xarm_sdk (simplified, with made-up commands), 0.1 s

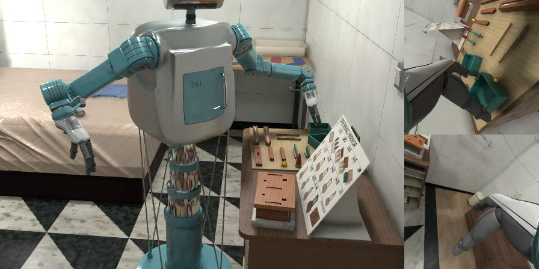R 189 -541 239, -1 1 -100, 100 -1 -1, 96, tips 15 -12 123, 21 106 124, 4 106 125. L 154 681 83, 25 25 -94, -70 71 0, 96, tips 15 15 122, 21 -108 123, 4 -108 124. Base. Camera 1348 -1089 832, -70 61 -38, 66 75 1
right.set_servo_cartesian([189.0, -540.5, 239.4, -179.7, -0.4, 89.5])
right.set_gripper_position(850)
right.move_thumb(15.0, -12.0, 123.1)
right.move_index(21.2, 105.7, 124.2)
right.move_middle(4.0, 106.3, 125.3)
left.set_servo_cartesian([153.8, 680.8, 82.9, 179.8, 20.4, -135.5])
left.set_gripper_position(850)
left.move_thumb(15.3, 14.6, 122.1)
left.move_index(21.2, -108.0, 123.3)
left.move_middle(4.2, -108.0, 124.5)
base.move(0.0, 0.0, 0.0)

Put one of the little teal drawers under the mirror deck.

right.set_servo_cartesian([189.1, -540.6, 239.3, -179.7, -0.4, 89.5])
right.move_index(21.2, 105.6, 124.3)
left.set_servo_cartesian([153.7, 680.8, 75.9, 179.8, 20.4, -135.5])
left.move_thumb(15.3, 7.6, 124.1)
left.move_index(21.2, -101.0, 125.3)
left.move_middle(4.2, -102.0, 125.5)
